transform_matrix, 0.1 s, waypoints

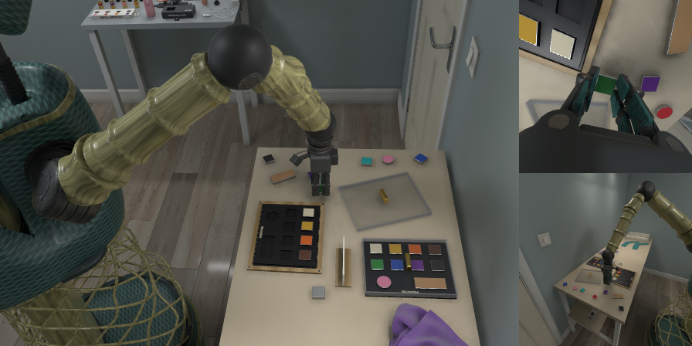R 705 -269 45, 0 0 -100, 50 87 0, 31. Base. Camera 133 -1164 1136, 28 66 -69, 88 -47 -9
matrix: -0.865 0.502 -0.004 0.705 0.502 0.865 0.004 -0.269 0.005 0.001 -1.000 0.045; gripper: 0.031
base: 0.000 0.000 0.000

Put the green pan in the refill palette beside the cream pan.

matrix: -0.871 0.492 -0.003 0.669 0.491 0.871 0.003 -0.273 0.004 0.001 -1.000 0.065; gripper: 0.027
base: 0.000 0.000 0.001
